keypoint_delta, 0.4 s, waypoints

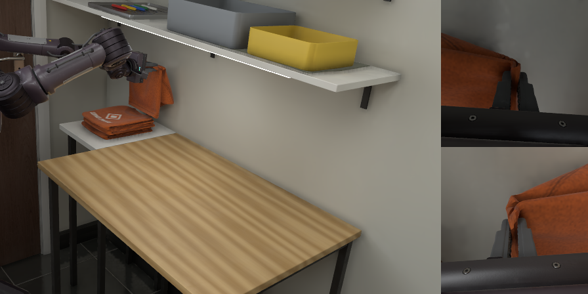R -216 455 1896, 57 12 82, -9 99 -8, 8. L -325 455 2015, 74 12 67, 9 -99 8, 8. Base. Camera 722, 4 37 93, 99 -10 0

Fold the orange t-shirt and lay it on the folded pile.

R501487501499504499500495500 L501487501499505500500496501 B500500500
